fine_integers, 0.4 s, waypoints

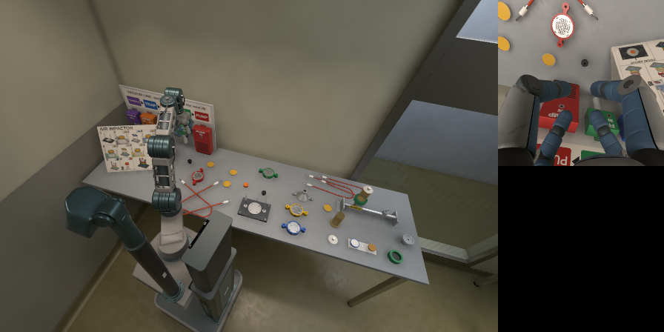R 339 -506 326, 6 -12 -99, 94 -34 10, 43, tips 0 -31 158, 31 0 158, 0 31 158, -31 0 158. Base. Camera -394 264 1183, 25 -62 -75, -90 -43 6
33884,-50629,32567,24662,17236,-310,4310,0,-3103,15765,3103,0,15761,0,3107,15761,-3111,0,15762,0,0,0

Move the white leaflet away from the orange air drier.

33806,-50622,32598,24661,17226,-306,4364,0,-3103,15774,3134,0,15797,0,3139,15797,-3143,0,15797,11398,396,729
